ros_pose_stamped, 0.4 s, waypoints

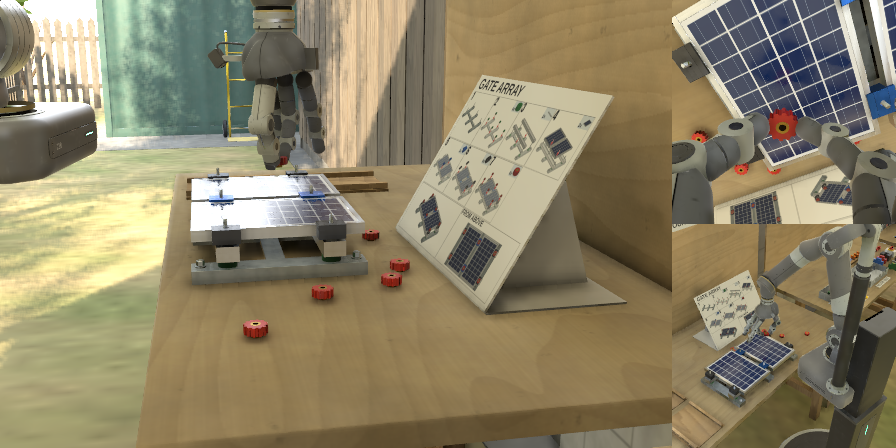R 451 87 166, 0 0 -100, 29 96 0, 22, tips 0 -25 175, 30 100 173, 0 20 177, -30 100 174. Base. Camera 555 -1069 348, -2 97 -25, 100 1 -1
pose: {position: {x: 0.4505, y: 0.0867, z: 0.1664}, orientation: {x: 0.147, y: 0.989, z: -0.001, w: 0.003}}
gripper: {position: 0.0221}
thumb: {thumb_x: 0.0000, thumb_y: -0.0252, thumb_z: 0.1751}
index: {index_x: 0.0303, index_y: 0.1004, index_z: 0.1731}
middle: {middle_x: 0.0000, middle_y: 0.0203, middle_z: 0.1774}
ring: {ring_x: -0.0303, ring_y: 0.1000, ring_z: 0.1740}
base: {forward: 0.0000, left: 0.0000, turn_left: 0.000}

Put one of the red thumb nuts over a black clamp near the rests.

pose: {position: {x: 0.4058, y: 0.1808, z: 0.1680}, orientation: {x: -0.277, y: 0.961, z: -0.001, w: 0.001}}
gripper: {position: 0.0074}
thumb: {thumb_x: 0.0000, thumb_y: -0.0221, thumb_z: 0.1744}
index: {index_x: 0.0303, index_y: 0.1000, index_z: 0.1733}
middle: {middle_x: 0.0000, middle_y: 0.0150, middle_z: 0.1759}
ring: {ring_x: -0.0303, ring_y: 0.0998, ring_z: 0.1741}
base: {forward: 0.0001, left: 0.0000, turn_left: 0.000}
